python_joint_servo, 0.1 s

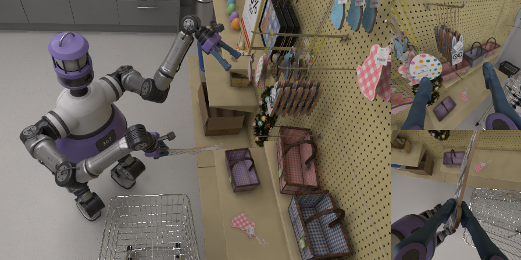R joints 106 6 -56 59 -83 100 21, 542 20 1215, 11 49 -86, 65 -69 -31, 3. L joints 119 -15 43 73 131 100 -19, 552 385 1455, 92 14 -37, 24 -94 23, 100. Torso joints 157. Camera 1007 -469 2306, -33 48 -81, 76 65 8
right.servo_j([1.850, 0.111, -0.975, 1.032, -1.451, 1.745, 0.373])
right.gripper.move(0.003)
left.servo_j([2.073, -0.266, 0.750, 1.279, 2.284, 1.751, -0.325])
left.gripper.move(0.100)
torso.move(0.157)

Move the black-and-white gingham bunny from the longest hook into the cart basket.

right.servo_j([1.878, 0.145, -1.066, 1.020, -1.415, 1.845, 0.377])
right.gripper.move(0.000)
left.servo_j([2.012, -0.276, 0.686, 1.354, 2.240, 1.687, -0.356])
torso.move(0.159)
